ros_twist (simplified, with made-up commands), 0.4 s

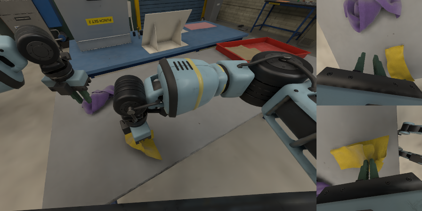R 399 51 101, 5 1 -100, -93 -38 -5, 5. L 526 266 170, 11 0 -99, -1 -100 0, 24. Base. Head -3 48. Camera 202 -4 483, 67 -3 -74, -5 -100 0

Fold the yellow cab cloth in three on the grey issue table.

right_twist: {linear: {x: 0.080, y: 0.003, z: 0.144}, angular: {x: 0.04, y: -0.11, z: -0.14}}
right_gripper: {position: 0.005}
left_twist: {linear: {x: 0.000, y: 0.000, z: 0.000}, angular: {x: 0.00, y: 0.00, z: 0.00}}
left_gripper: {position: 0.024}
cmd_vel: {linear: {x: 0.000, y: 0.000}, angular: {z: 0.000}}
head: {pan: 0.00, tilt: 0.00}
